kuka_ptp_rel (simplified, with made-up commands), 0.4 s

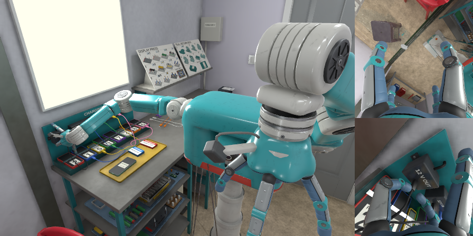R joints 12 89 -28 86 -153 87 4, 330 -816 163, -9 -89 -44, -98 0 21, 17, tips 0 -15 111, 96 0 109, 0 15 112, -96 0 108. L joints 127 36 -104 31 -52 113 -69, 538 218 488, 0 -1 -100, 0 -100 1, 126, tips 0 73 123, 73 0 123, 0 -73 123, -73 0 123. Torso joints 514. Base. Camera 803 245 741, -75 -51 -42, -56 83 -2

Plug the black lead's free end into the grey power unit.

R: PTP_REL {A1 -10.16, A2 11.54, A3 11.86, A4 12.30, A5 23.08, A6 -2.73, A7 10.45}
R: GRIP(16.5)
L: PTP_REL {A1 -0.04, A2 -0.11, A3 -0.01, A4 -0.21, A5 -0.02, A6 0.05, A7 -0.09}
